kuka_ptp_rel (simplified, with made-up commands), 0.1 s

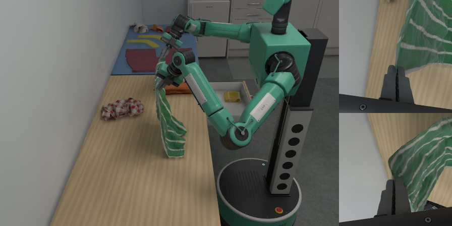R joints 84 34 -65 109 68 -81 -25, 637 -62 1229, 52 35 -78, -83 1 -55, 2. L joints 61 46 -30 110 -111 95 -51, 637 270 1228, 53 -31 -79, -83 0 -56, 2. Torso joints 717. Base. Camera 548 1454 1896, 3 -82 -57, -100 -2 -3

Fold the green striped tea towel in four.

R: PTP_REL {A1 -0.40, A2 -0.76, A3 -0.23, A4 -2.67, A5 0.78, A6 0.36, A7 -1.62}
R: GRIP(0.7)
L: PTP_REL {A1 0.45, A2 -1.00, A3 -0.97, A4 -2.71, A5 -0.04, A6 -0.04, A7 -1.19}
L: GRIP(0.0)
